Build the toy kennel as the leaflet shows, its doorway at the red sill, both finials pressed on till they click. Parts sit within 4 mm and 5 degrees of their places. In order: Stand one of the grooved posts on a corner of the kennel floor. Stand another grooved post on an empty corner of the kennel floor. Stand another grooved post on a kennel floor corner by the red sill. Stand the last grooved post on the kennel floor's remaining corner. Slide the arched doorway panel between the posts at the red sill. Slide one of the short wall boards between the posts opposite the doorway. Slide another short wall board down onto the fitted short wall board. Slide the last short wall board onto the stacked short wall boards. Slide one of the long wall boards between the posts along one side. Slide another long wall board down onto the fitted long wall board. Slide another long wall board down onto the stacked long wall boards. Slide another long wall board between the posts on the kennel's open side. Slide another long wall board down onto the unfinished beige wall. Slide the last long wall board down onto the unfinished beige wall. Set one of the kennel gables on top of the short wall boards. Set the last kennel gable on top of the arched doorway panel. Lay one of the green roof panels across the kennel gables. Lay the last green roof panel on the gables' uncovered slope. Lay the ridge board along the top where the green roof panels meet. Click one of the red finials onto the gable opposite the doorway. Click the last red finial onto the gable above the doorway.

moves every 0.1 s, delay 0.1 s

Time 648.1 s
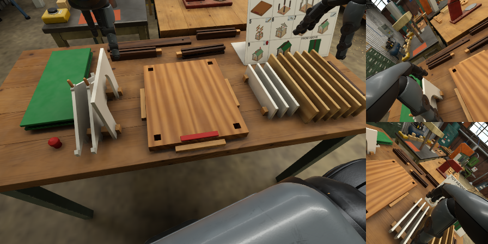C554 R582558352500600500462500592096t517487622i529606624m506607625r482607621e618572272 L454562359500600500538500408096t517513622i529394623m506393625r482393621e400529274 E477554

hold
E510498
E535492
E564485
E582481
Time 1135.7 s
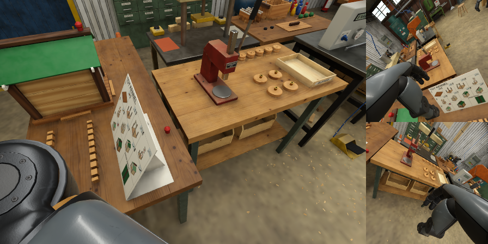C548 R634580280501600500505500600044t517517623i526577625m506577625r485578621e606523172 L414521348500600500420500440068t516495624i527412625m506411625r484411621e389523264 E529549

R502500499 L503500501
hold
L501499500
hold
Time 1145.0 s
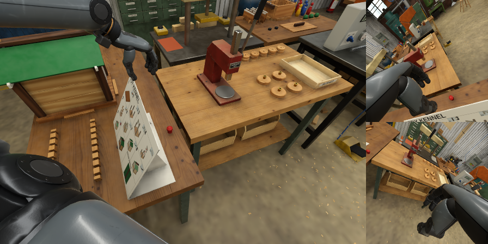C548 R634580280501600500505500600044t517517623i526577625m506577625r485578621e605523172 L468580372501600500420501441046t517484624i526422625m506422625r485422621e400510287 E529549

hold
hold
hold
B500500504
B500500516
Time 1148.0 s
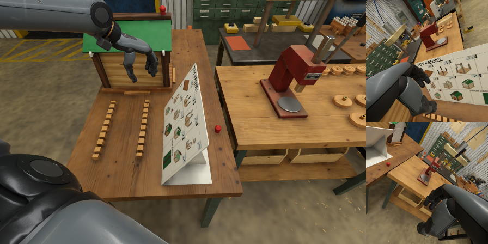C548 R634582280501600500505500600044t517517623i526577625m506577625r485578621e605523172 L468582372501600500420500441046t517484624i526422625m506422625r485422621e400510287 E529549

R500515500e500521500 L500515500e500520498
R500507500e500515499 L500507500e500513498
hold
hold
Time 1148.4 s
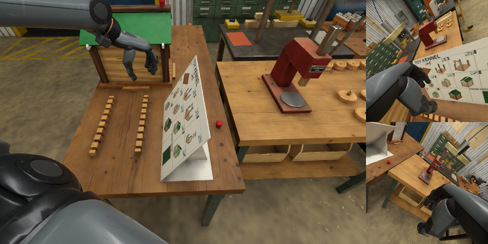C548 R634580280501600500505500600044t517517623i526577625m506577625r485578621e605523171 L468580372501600500420501440046t517484624i526422625m506422625r485422621e400510287 E529549

hold
hold
R493492507t500499500i500501500m500501500
R486482515500499500500
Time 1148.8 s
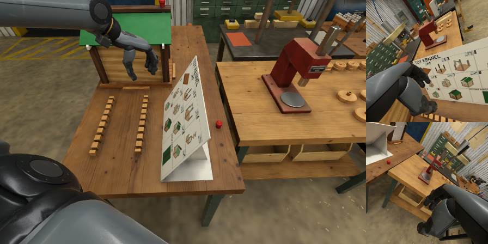C548 R633579281500600500505500600044t517517623i526577625m506577625r485578621e605523172 L468580372501600500420501441046t517484624i526422625m506422625r485422621e400510287 E529549

R480473522500498500500
R475468527500497500500
R473466530500497500500
R472467531500497500500
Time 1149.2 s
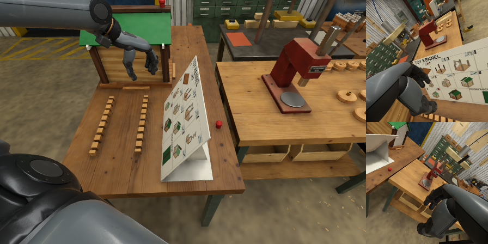C548 R623566292501600500502500600045t517516623i526578625m506578625r485578621e611524179 L468580372501600500420501441046t517484624i526422625m506422625r485422621e400510287 E529549

R470470532500497500500
R468475534500497500500
R466481537500497500500
R465486539500497500500
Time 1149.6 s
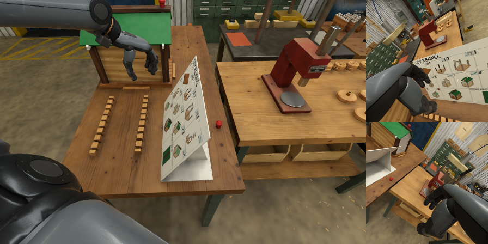C548 R609554307501600500497500600045t517516623i526578625m506578625r485578621e619527195 L468580372501600500420501441046t517484624i526422625m506422625r485422621e400510287 E529549

R464493540
R464497540501498500500e506502547
R464500539501497500500
R463500539501497500500
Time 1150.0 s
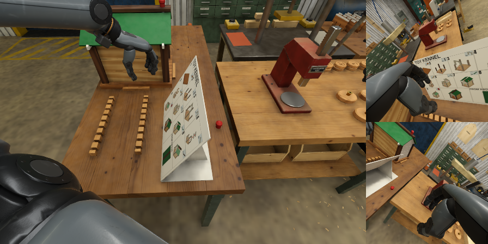C548 R594552324501600500493500600045t517516623i526578625m506578625r485578621e622528216 L468580372501600500420500441046t517484624i526422625m506422625r485422621e400510287 E529549

R463500539500497500500
R463500540500497500500
R464501540501497500500e486498546
R464502539501498500500e483497543
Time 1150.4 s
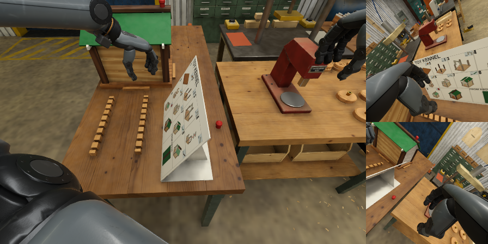C548 R578553341501600499489501599045t517516623i526578625m506578625r485578621e618528238 L468580372501600500420500441046t517484624i526422625m506422625r485422621e400510287 E529549

R464505538501498500500e481501542
R465512537501497501500e480504539
R469523534501496501500
R474532531501497500500
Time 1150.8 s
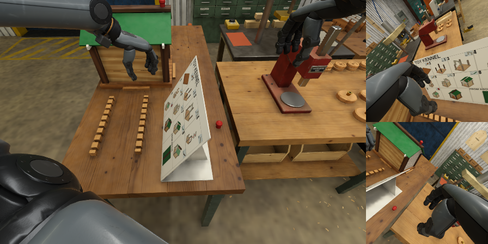C548 R563558357500600499485501599045t517516623i526578625m506578625r485578621e609530256 L468580372501600500420501441046t517484624i526422625m506422625r485422621e400510287 E529549

R479541525501497500500
R483547519501497500500
R487550515501498500500e493521513
R488551514501498500500e493520511
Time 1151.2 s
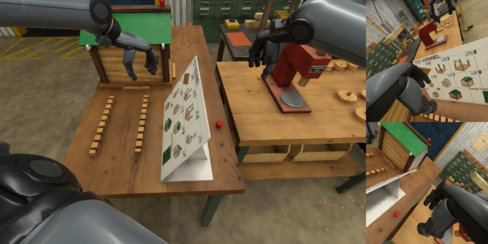C548 R554577367501600500481500598045t517516623i526578625m506578625r485578621e604538264 L468580372501600500420501441046t517484624i526422625m506422625r485422621e400510287 E529549

R488551513500497500500
R488551514500497500500
R488550514501497500500
R488551514
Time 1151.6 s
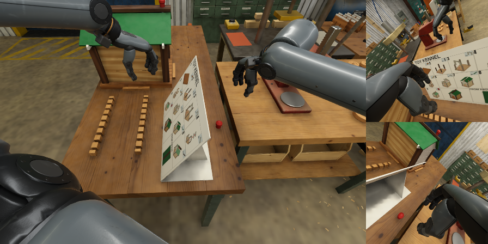C548 R549599373501600500477501597045t517516623i526578625m506578625r485578621e599548270 L468580372501600500420501441046t517484624i526422625m506422625r485422621e400510287 E529549

R488550513501498501500e484525512
R487550513500497501500e480523513
R488549514500497500500e477525512
R488549513501498500500e476525511
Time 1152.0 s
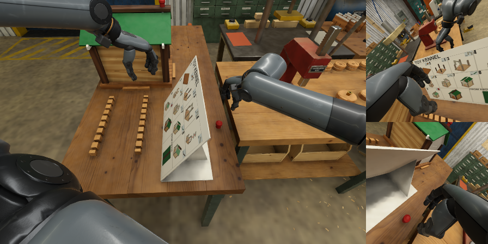C548 R543621379501600499473501596045t517516623i526578625m506578625r485578621e590559275 L468580372501600500420501441046t517484624i526422625m506422625r485422621e400510287 E529549

R491545510501498500500
R494540507
R497533503
R499525501
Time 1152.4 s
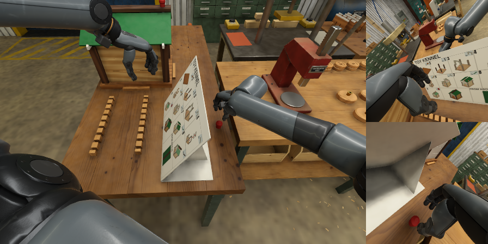C548 R540638382501600500471501596045t517516623i526578625m506578625r485578621e581568278 L468580372501600500420501441046t517484624i526422625m506422625r485422621e400510287 E529549

R501514501
hold
hold
hold
hold
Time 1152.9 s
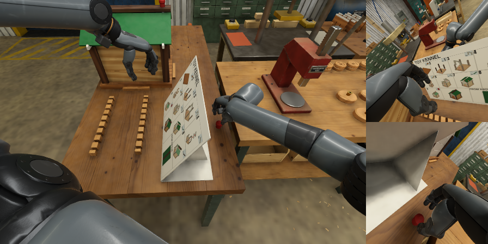C548 R540642382501600500471500596045t517516623i526578625m506578625r485578621e580570278 L468580372501600500420501441046t517484624i526422625m506422625r485422621e400510287 E529549

hold
R501499500
hold
R501500500
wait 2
R500508499
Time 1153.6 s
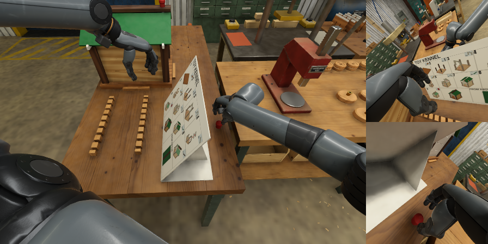C548 R541642382501600500471500596045t517516623i526578625m506578625r485578621e580570278 L468580372501600500420501441046t517484624i526422625m506422625r485422621e400510287 E529549

R500516499
R500519500
R499517500
R500513500
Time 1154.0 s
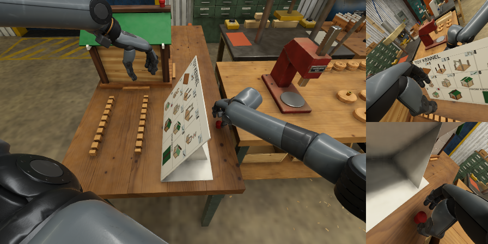C548 R541648382501600500471500596045t517516623i526578625m506578625r485578621e577574278 L468580372501600500420501441046t517484624i526422625m506422625r485422621e400510287 E529549

R500509500
R500505500
R500502499
hold
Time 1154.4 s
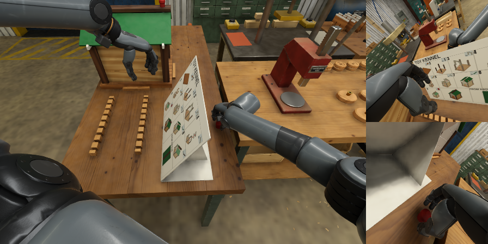C548 R541652382501600500471500596045t517516623i526578625m506578625r485578621e576575278 L468580372501600500420501441046t517484624i526422625m506422625r485422621e400510287 E529549

hold
Rt500503501i500497500m500497500r500496500
R500500500t500505501i500495500m500495500r501494500
Rt500505500i499495500m500495500
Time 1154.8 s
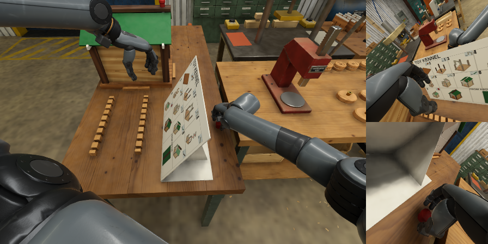C548 R541652382501600500471500596040t517519624i526575625m506575625r485574621e576576278 L468580372501600500420501441046t517484624i526422625m506422625r485422621e400510287 E529549

Rt500505500i499494500m500495500r501494500
Rt500505500i499494500m500495500r501494500
Rt500505500i499494500m500495500r501494500
Rt500505500i499494500m500495500r501494499
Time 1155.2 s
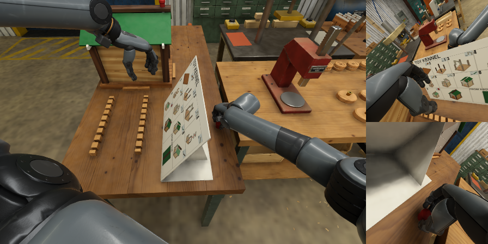C548 R541652382501600500471500596028t517525624i525568625m506569625r486567621e576576278 L468580372501600500420501441046t517484624i526422625m506422625r485422621e400510287 E529549

Rt500505500i499494500m500495500r501494499
Rt500500499i500499500m500494500r501494500
Rt501509498i500494499m500497499
Rt503527491i499486495m500494497
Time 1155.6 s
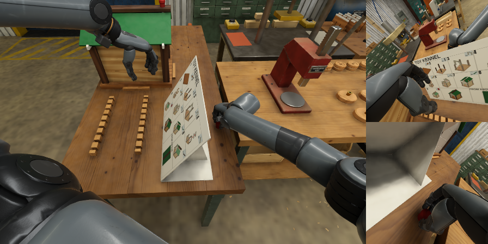C548 R541652382501600500471500596024t517525624i525565625m506565625r486560621e576576278 L468580372501600500420501441046t517484624i526422625m506422625r485422621e400510287 E529549

Rt504534487i499482493m500492496
Rm500491496
Rt505532487i498480492m500488495r500499500
Ri498479492
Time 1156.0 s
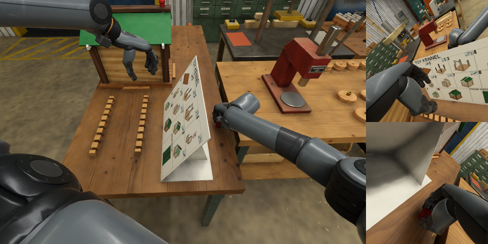C548 R541652382501600500471500596020t516529623i525565625m506567625r486558621e576576278 L468580372501600500420501441046t517484624i526422625m506422625r485422621e400510287 E529549

Rt505532487i498478492m500487495
Rt505533486
Rt506534486
Rt506535485i498477491m500486495
hold
R500498500t507536483i498476490m500486494
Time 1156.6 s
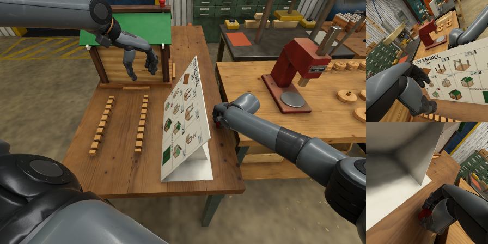C548 R541652382501600500471500596020t515529623i525565625m506567625r486558621e576576278 L468580372501600500420501441046t517484624i526422625m506422625r485422621e400510287 E529549

R500488500t507537483
R500475500i498475490m500485494e512484501
R500462498500499500500t507538482
R498454496500497500500i498474489
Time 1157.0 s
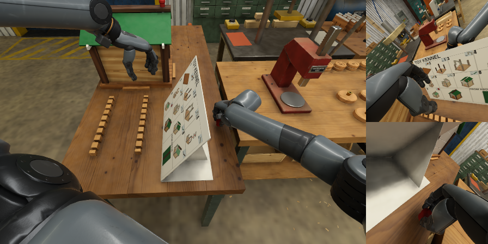C548 R541645382501600500471500596020t516529623i525565625m506567625r486558621e580570278 L468580372501600500420501441046t517484624i526422625m506422625r485422621e400510287 E529549

R497448494500496500500t508540480i498473488m500484493 L500500499
R496446493500496500500e518471498
R496445493499496500500
R496446492499495500500
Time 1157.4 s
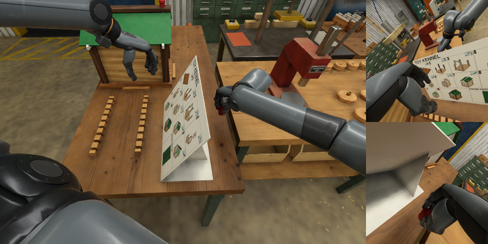C548 R539622379501600501466500594020t516530623i525565625m506567625r486558621e588558277 L468580372501600500420500441046t517484624i526422625m506422625r485422621e400510287 E529549

R495446492500495500500
R496446492500496500500
R496445493499496500500e504472497
R496446493499495500500e501472499
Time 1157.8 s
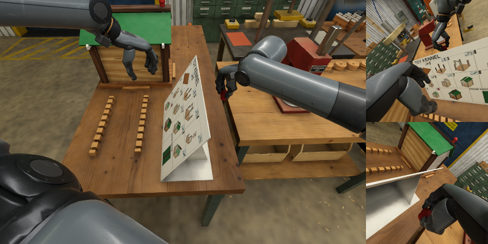C548 R537599376501600501460500592020t516530623i525565625m506567625r486558621e592547275 L468580372501600500420500441046t517484624i526422625m506422625r485422621e400510287 E529549

R495446493499495500500e499474499
R496446493500495501500e500476497
R496446493500495501500
R496445492500496500500
